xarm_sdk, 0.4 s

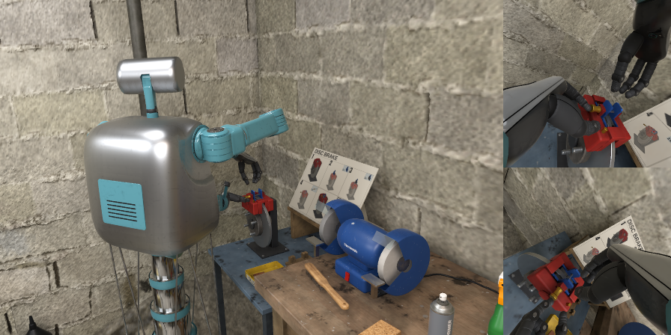R 460 -127 338, -17 -20 -96, 86 -51 -4, 20, tips 15 29 124, 21 64 125, 4 65 126. L 409 -118 272, 76 -57 -31, -58 -81 8, 14, tips 15 -26 125, 15 -66 125, 6 -44 74. Base. Camera -1051 -916 909, 85 44 -29, 44 -89 -5
right.set_servo_cartesian([460.3, -126.8, 337.6, -177.8, 15.1, 59.6])
right.set_gripper_position(176)
right.move_thumb(15.1, 29.3, 124.4)
right.move_index(21.1, 63.9, 124.9)
right.move_middle(3.9, 64.5, 125.7)
left.set_servo_cartesian([408.6, -117.7, 271.6, 165.2, -71.3, -21.6])
left.set_gripper_position(123)
left.move_thumb(15.1, -26.1, 124.6)
left.move_index(14.8, -66.5, 124.8)
left.move_middle(6.4, -43.5, 74.1)
base.move(0.0, 0.0, 0.0)

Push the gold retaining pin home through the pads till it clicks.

right.set_servo_cartesian([462.9, -128.8, 336.3, -177.6, 15.0, 59.7])
right.set_gripper_position(175)
right.move_thumb(14.8, 28.7, 124.3)
right.move_index(21.1, 64.4, 124.8)
right.move_middle(3.9, 64.6, 125.8)
left.set_servo_cartesian([410.4, -119.7, 270.4, 165.0, -71.2, -22.0])
left.set_gripper_position(138)
left.move_thumb(15.0, -26.3, 124.5)
left.move_index(15.9, -70.3, 126.3)
left.move_middle(5.7, -43.9, 73.8)
base.move(0.5, -0.4, 0.0)
